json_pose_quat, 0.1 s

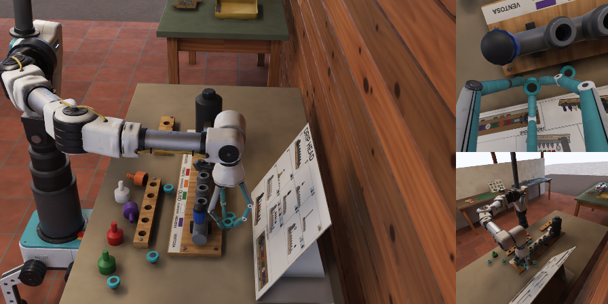R 654 -477 77, 0 0 -100, 69 72 0, 28, tips 0 -20 199, 17 10 199, -18 11 199. Base. Camera 652 -1530 1024, 0 83 -56, 100 2 2
{"arm": {"position": [0.654, -0.477, 0.077], "rotation": [0.000, 0.373, 0.928, 0.001], "gripper": 0.028, "thumb": [0.000, -0.020, 0.199], "index": [0.017, 0.010, 0.199], "middle": [-0.018, 0.011, 0.199]}, "base": [0.000, 0.000, 0.000]}

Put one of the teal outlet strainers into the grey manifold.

{"arm": {"position": [0.643, -0.469, 0.145], "rotation": [-0.001, 0.369, 0.930, 0.001], "gripper": 0.013, "thumb": [0.000, -0.013, 0.197], "index": [0.009, 0.005, 0.196], "middle": [-0.009, 0.006, 0.196]}}
